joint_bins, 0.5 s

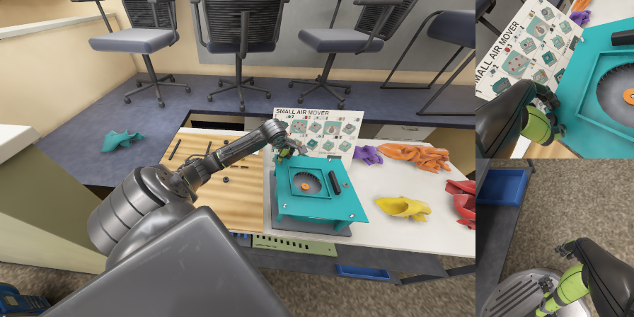R joints -31 14 0 63 85 -17 0, 140 -260 500, 16 70 -69, 54 -65 -53, 96, tips 15 -12 123, 21 106 124, 4 106 125, -13 107 122, -28 104 102. L joints 28 38 -18 103 30 -81 27, 534 304 913, 0 0 -100, -100 -8 0, 32, tips 15 -23 124, 23 -71 125, 6 -71 125, -10 -41 65, -21 -39 59. Torso joints 456. Base. Head 50 47. Camera 71 62 1425, 44 53 -73, 77 -64 0

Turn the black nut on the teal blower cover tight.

128 128 128 128 129 128 127 255 128 128 128 128 128 128 128 128 128 128 128 128 128 128 128 113 142 141 137 139 133 124 84 127 128 128 128 128 128 128 128 128 128 128 128 128 128 128 128 128 128 128 128 128
